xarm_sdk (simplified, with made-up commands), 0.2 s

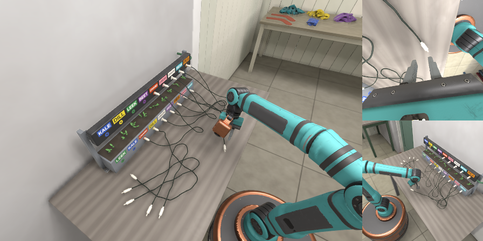R 431 -59 88, -11 30 -95, -93 -37 -1, 28. Camera 128 497 833, 53 -45 -72, -66 -75 -2
arm.set_servo_cartesian([431.3, -59.1, 88.0, -179.6, 19.0, -68.3])
arm.set_gripper_position(219)

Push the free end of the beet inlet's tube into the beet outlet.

arm.set_servo_cartesian([424.0, -63.5, 64.7, -180.0, 18.7, -63.0])
